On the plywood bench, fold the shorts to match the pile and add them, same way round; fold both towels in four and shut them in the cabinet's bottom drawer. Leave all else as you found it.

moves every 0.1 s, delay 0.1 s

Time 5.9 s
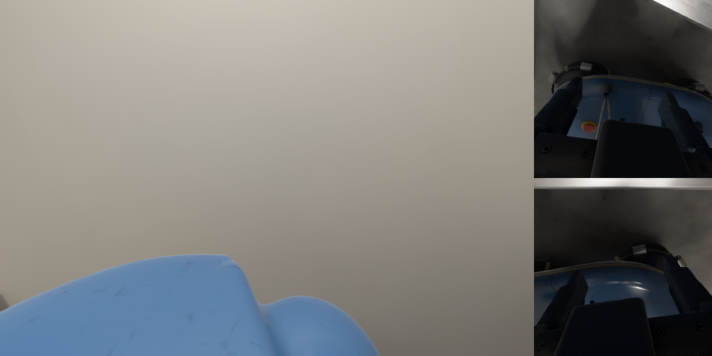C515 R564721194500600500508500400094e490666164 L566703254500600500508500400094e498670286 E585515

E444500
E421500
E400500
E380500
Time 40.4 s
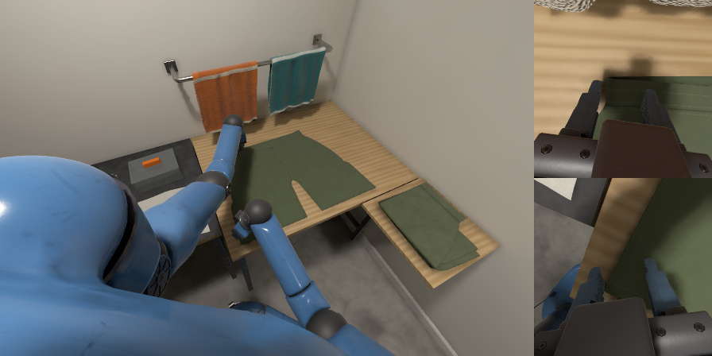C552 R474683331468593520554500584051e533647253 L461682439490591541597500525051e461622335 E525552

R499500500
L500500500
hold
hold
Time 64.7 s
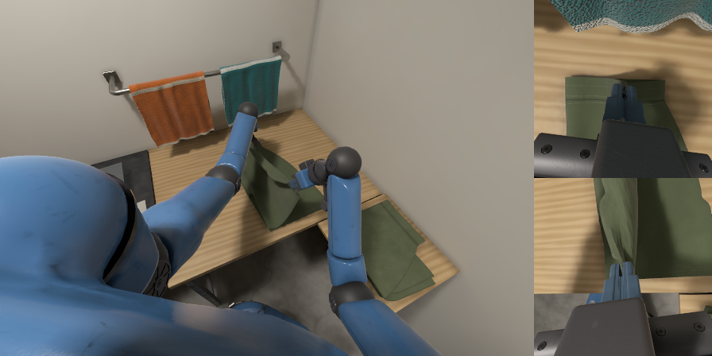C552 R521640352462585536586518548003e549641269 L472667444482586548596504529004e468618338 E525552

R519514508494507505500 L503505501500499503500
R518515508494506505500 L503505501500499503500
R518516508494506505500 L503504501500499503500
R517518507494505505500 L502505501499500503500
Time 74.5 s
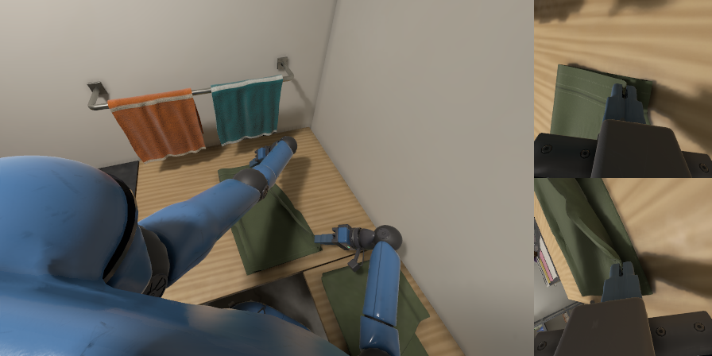C552 R544687323426563523564576499003e559654235 L481686414435572522576561523004e487617332 E525552

L500499500
hold
hold
R501500500501500500523 L500499500500500499522
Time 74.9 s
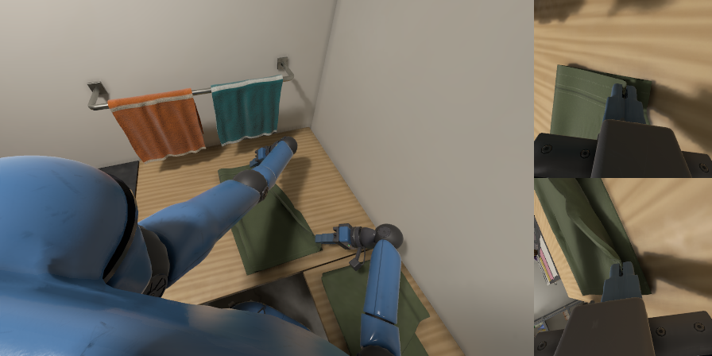C552 R544687323426563522564576498003e559654236 L481686414435572522576561523004e487617332 E525552

R501499500
R501498499 L500499500501500499500
R501498500 L501498500
R501498500
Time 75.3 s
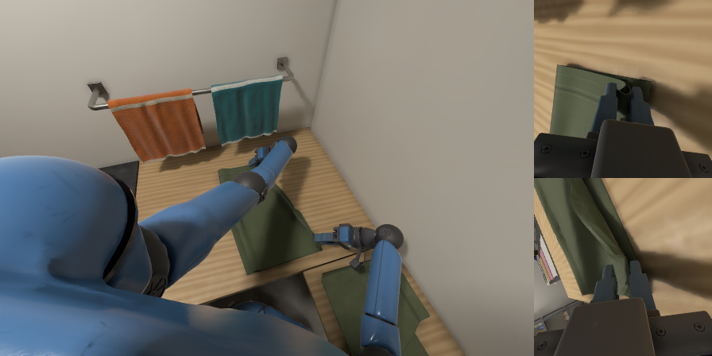C552 R544686323426563523564576499025e559654236 L481686414436573523576560523024e487619332 E525552

hold
R501499500 L500499500
L500498500
R500499500
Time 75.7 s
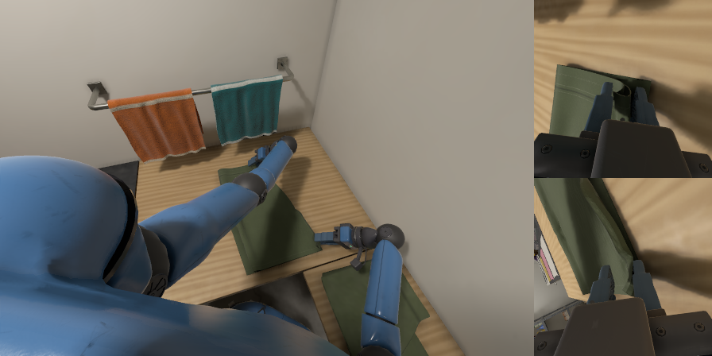C552 R545686323426563523564576499026e559654236 L481685414436573523577560523026e487619331 E525552

hold
hold
hold
R504498501500499498500 L505499501500501499500
R508497503501499495503 L511498502501502497503
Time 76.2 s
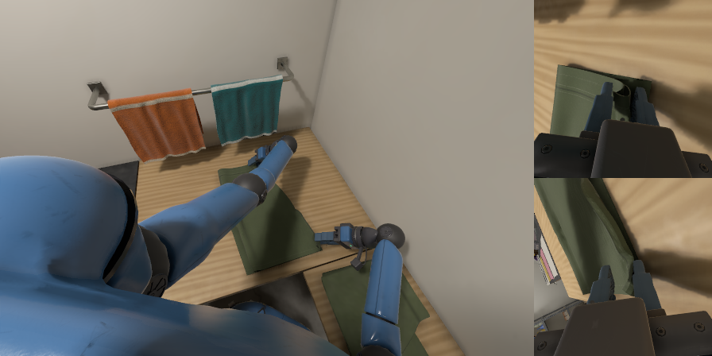C552 R545686323426563522565576499026e560654236 L482685414436573523577560523026e487619331 E525552

R513495506502499492500 L517496502503503494500
R515493507502498490505 L520495502504503493505
R512491507503497488500 L518494500503504492500
R508490508504496487507 L514492497502505491500
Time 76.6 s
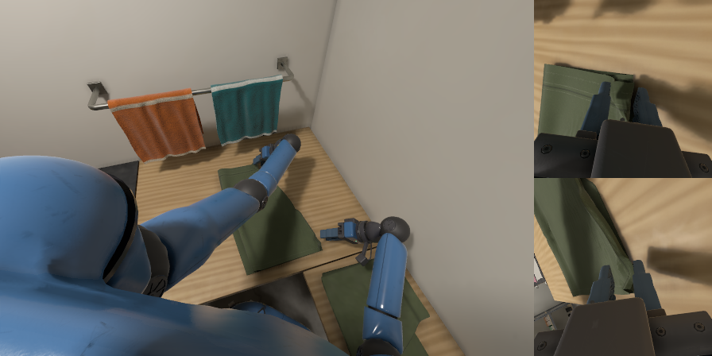C552 R551683326434572522574567503029e561653239 L489683415444578529583552522031e487622328 E525552

R503490508505494488500 L508491494500506492500
R499490508505492489500 L505489492499506493504
R497489510505491490500 L503488490498506493500
R497488512506490490505 L502488488497506493500
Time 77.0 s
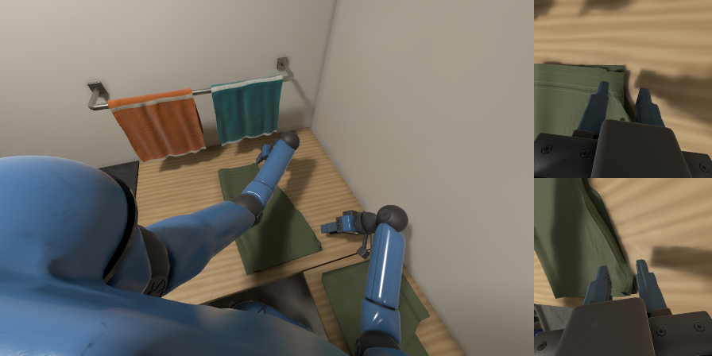C552 R552679330446581522584552516033e561652243 L493679412457584533590541514035e484630322 E525552

R496489513506491490500 L501487487497505493500
R495489514506491490500 L500485486497505493504
R494490514505491491500 L498485486497505494500
R493491514505493492500 L497486487497505495500
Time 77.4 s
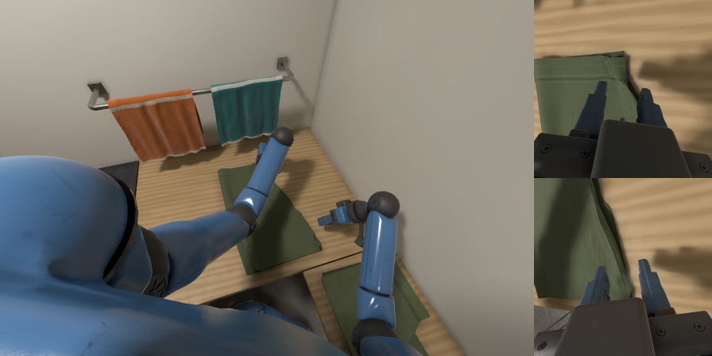C552 R550674336455587522587536533038e560651249 L493673406469589533595531504039e479636316 E525552

R494493510504495494500 L497490490498504496500
R496495507502496496503 L497493493499502497500
R498498503501498498500 L499496496
hold
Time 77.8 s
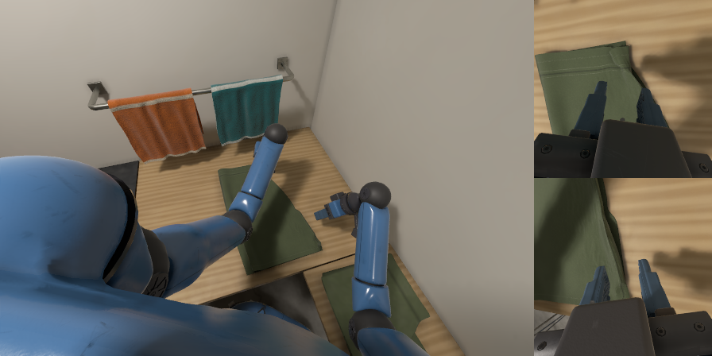C552 R548671340461589523587528541038e559649254 L492669402476592532597525499039e476639313 E525552

R500500500 L500500499
hold
hold
hold
R499499501500498499500 L498500497499502500503
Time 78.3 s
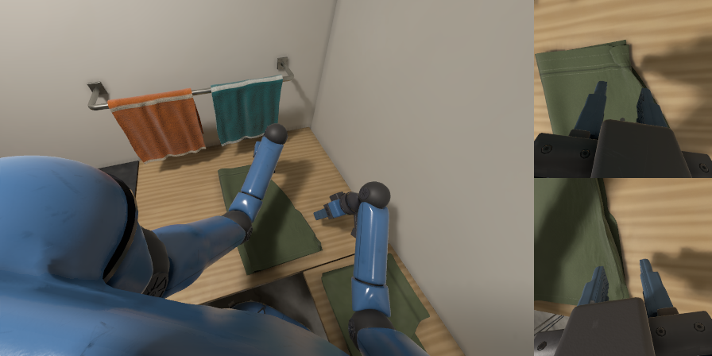C552 R548671340461589523587527541041e559649254 L492669402476592532597526499039e476639313 E525552

R497500503501495497503 L496500492499505500505
R495500505502491496500 L494500486498507501500
R493500506502488495506 L492500481498509501508
R492500507503487493500 L491501478497512501500
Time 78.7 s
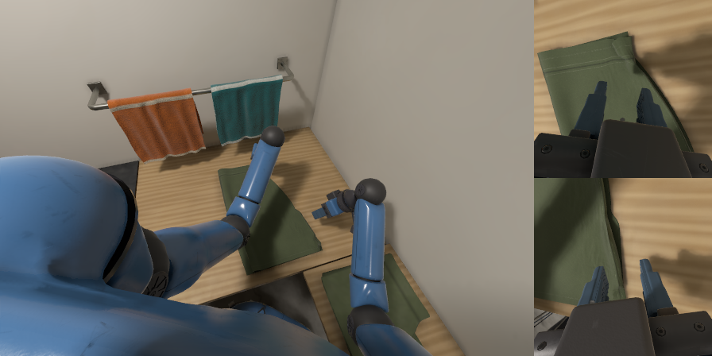C552 R546671342463590521583522550041e558648256 L490669397478592532596526490043e474641310 E525552

R491500508503485493503 L490501476497513502503
R491500508503484493500 L490501476497513502500
R490501508503485493503 L490502475496513502503
R490501508504485493500 L490502476496513502500
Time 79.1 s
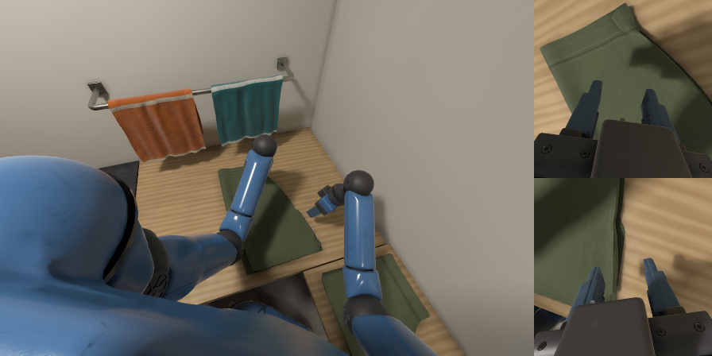C552 R542672346469593517571511569052e556646261 L486669387482593531591528470053e470647302 E525552

R490500507504484493504 L490502476497512501503
R490500507503485492500 L491503476497512501500
R490501507503485492500 L491503476496513502503
R490501508503484493500 L491503477496513502500
